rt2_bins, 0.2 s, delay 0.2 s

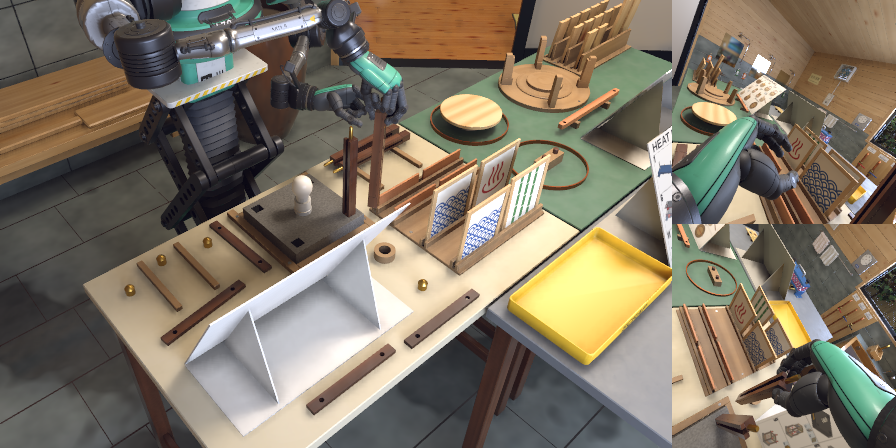R 504 99 312, 0 -6 -100, 83 55 -3, 17, tips 16 35 124, 23 67 124, 3 67 123, -10 40 67, -21 39 59. L 364 197 197, 96 -2 -27, -9 -96 -25, 27, tips 15 -25 124, 24 -68 125, 6 -68 125, -10 -40 66, -22 -39 59. Base. Camera 1241 -667 980, -55 49 -67, 66 75 1

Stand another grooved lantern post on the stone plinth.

0 125 99 127 129 130 169 248 128 128 128 128 128 128 128 128 128 128 128 128 128 128 128 122 132 110 150 162 98 183 128 128 128 128 128 128 128 128 128 128 128 128 128 128 128 128 128 128
